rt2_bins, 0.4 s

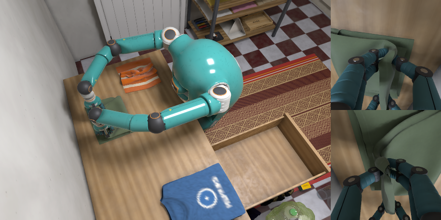R 611 -135 875, -1 8 -100, -100 5 1, 0, tips 0 -7 143, 12 7 145, -12 7 145. L 611 -2 870, -3 -9 -100, 100 -4 -2, 2, tips 0 16 145, 12 -3 146, -12 -4 147. Base. Camera 578 680 2103, -22 -45 -86, -88 48 -2

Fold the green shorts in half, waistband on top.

0 142 126 106 128 124 128 255 128 128 128 128 128 128 128 128 128 141 126 107 128 125 128 255 128 128 128 128 128 128 128 128 128 128 128 128
